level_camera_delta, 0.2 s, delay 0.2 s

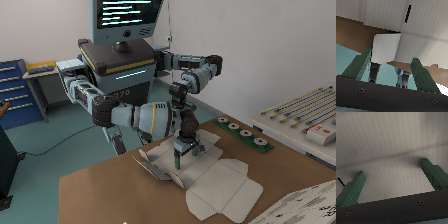R 35 559 602, -6 100 7, -73 0 -68, 100. L 14 515 797, -5 100 -5, -74 -7 -67, 71. Base. Camera 575, -4 46 89, 100 9 0

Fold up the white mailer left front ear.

R499516500501501501501 L482486480488501513468 B500500500
